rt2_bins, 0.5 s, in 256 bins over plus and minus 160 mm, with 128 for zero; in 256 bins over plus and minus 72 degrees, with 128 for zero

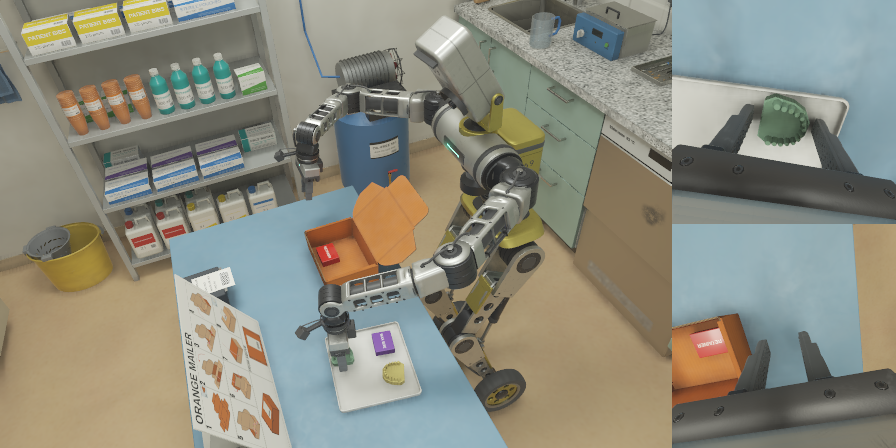R 505 -205 142, 17 0 -99, 0 -100 0, 35. L 578 318 19, 0 0 -100, -21 -98 0, 70. Base. Camera 708 1111 1165, -16 -73 -66, -95 30 -11

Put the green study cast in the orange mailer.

0 128 128 128 128 128 128 173 128 128 128 128 128 128 111 128 128 128
